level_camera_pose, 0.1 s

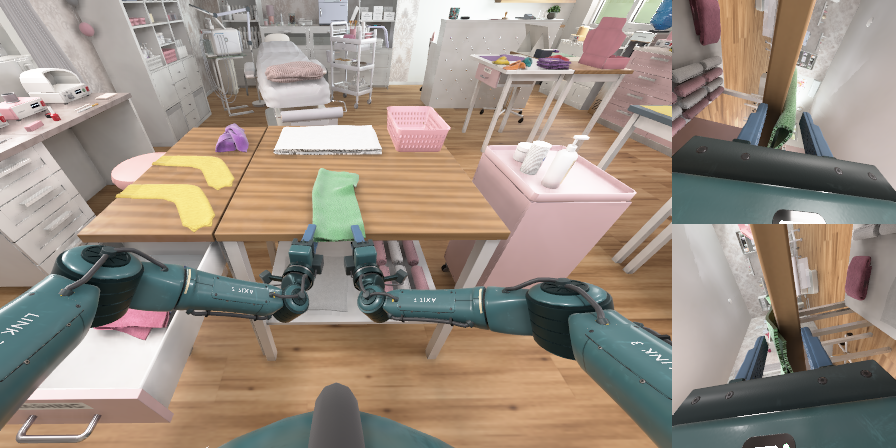R 51 485 520, -15 3 99, 3 100 -3, 48. L -62 477 514, 15 4 99, -3 -100 5, 46. Base. Head 0 40. Camera 1280, 0 64 77, 100 0 0
R513621380485503599503600497048 L485619378515504599497400505046 B500500500 E500500

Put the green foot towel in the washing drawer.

R513621380485503599503600497008 L485619378515504599497400505006
